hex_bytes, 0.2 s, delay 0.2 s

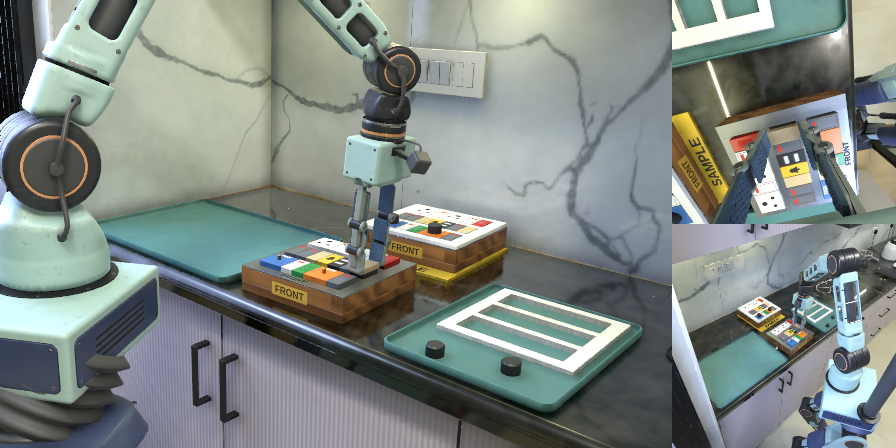R 58 348 1029, -7 100 5, -61 -1 -79, 43. Base. Camera 421, 1 28 96, 100 -3 0

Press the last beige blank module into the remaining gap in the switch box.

800800800800800800945800800800
